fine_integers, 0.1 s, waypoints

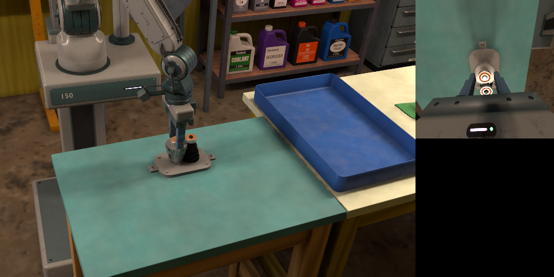R 472 176 890, 0 1 -100, -100 -4 0, 41. Base. Camera 1510 -169 1676, -75 31 -58, 34 94 7
47186,17608,89033,-22679,21707,85,4148,0,0,0

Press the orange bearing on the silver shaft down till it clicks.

47195,17604,90347,-22688,21784,50,4148,-101,0,0
